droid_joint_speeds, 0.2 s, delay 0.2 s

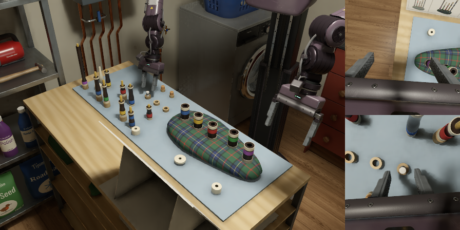R joints 70 73 -123 96 -22 -14 101, 408 -403 67, 29 2 -96, 9 -100 0, 45. L joints 107 49 -124 88 -51 1 120, 611 300 290, 34 -5 -94, -15 -99 -1, 110. Torso joints 925. Base. Camera 1389 499 903, -63 -49 -60, -61 79 0

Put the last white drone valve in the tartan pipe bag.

[-0.14, -0.18, 0.01, -0.21, 0.12, 0.05, 0.03, 0.59, 0.00, 0.00, 0.00, -0.01, 0.00, 0.00, 0.00, 0.00, 0.000, 0.000, 0.000, 0.00]
